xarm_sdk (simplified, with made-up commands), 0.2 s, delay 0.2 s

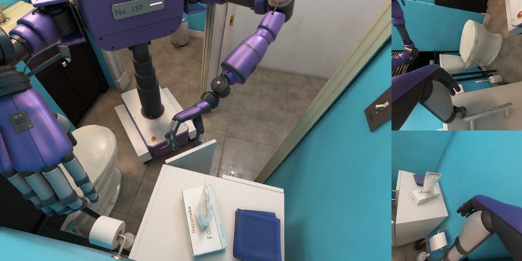R 805 -461 645, 0 0 -100, 100 0 0, 168, tips 26 -19 216, 37 182 218, 7 183 219, -22 184 213, -49 181 180. L 733 -77 317, 64 -43 -64, 55 84 -1, 60, tips 26 -39 218, 37 -125 220, 7 -125 219, -22 -126 212, -48 -129 191. Camera 1173 -318 1186, -47 32 -82, 52 86 3
right.set_servo_cartesian([804.8, -461.3, 645.1, -180.0, 0.2, 89.9])
right.set_gripper_position(850)
right.move_thumb(26.2, -18.5, 216.2)
right.move_index(36.9, 182.4, 218.3)
right.move_middle(6.9, 183.1, 219.3)
right.move_ring(-21.9, 183.8, 212.8)
right.move_little(-49.1, 180.8, 180.0)
left.set_servo_cartesian([733.4, -76.8, 317.0, -178.9, 50.2, 147.7])
left.set_gripper_position(305)
left.move_thumb(26.3, -38.6, 218.1)
left.move_index(36.9, -125.3, 219.7)
left.move_middle(7.0, -124.9, 219.0)
left.move_ring(-21.8, -125.9, 212.5)
left.move_little(-48.4, -129.4, 191.5)

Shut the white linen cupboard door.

right.set_servo_cartesian([804.9, -461.4, 645.0, -179.9, 0.2, 89.9])
left.set_servo_cartesian([784.1, -72.6, 316.4, -179.6, 50.1, 142.6])
left.move_thumb(26.2, -38.8, 217.9)
left.move_middle(7.1, -124.7, 219.1)
left.move_ring(-21.8, -125.5, 213.2)
left.move_little(-48.1, -129.2, 191.4)
